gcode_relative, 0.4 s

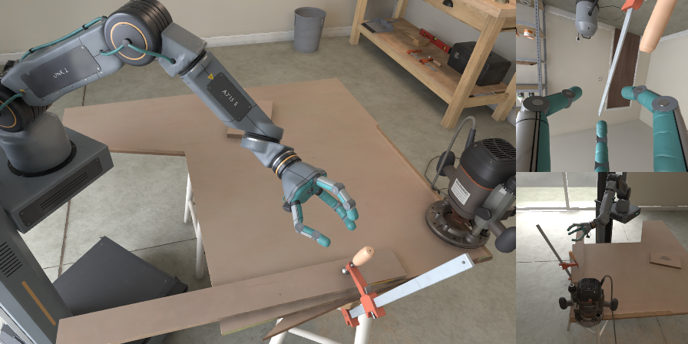R 150 -777 1026, -38 -90 -22, 80 -44 41, 66, tips 0 -41 147, 36 20 146, -36 20 146. Camera -315 -840 1553, 65 34 -67, 49 -87 3

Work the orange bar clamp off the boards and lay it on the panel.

G91 G1 X-5.7 Y-58.5 Z-17.3 A5.3 B7.3 C8.6 S66.4
